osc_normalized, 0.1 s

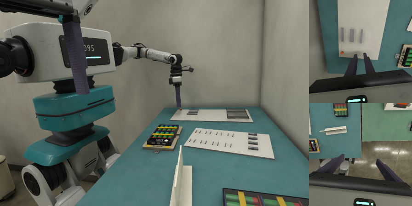R 372 -309 297, 0 0 -100, 0 -100 0, 128. L 278 487 72, 0 -1 -100, 36 -93 1, 24. Base. Camera 633 -452 329, -47 85 -23, 88 46 -10

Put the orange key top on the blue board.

[0.000, 0.000, 0.000, 0.000, 0.000, 0.000, -1.00, -0.024, 0.120, -0.032, 0.012, 0.003, 0.024, 0.62, 0.000, 0.000, 0.000]
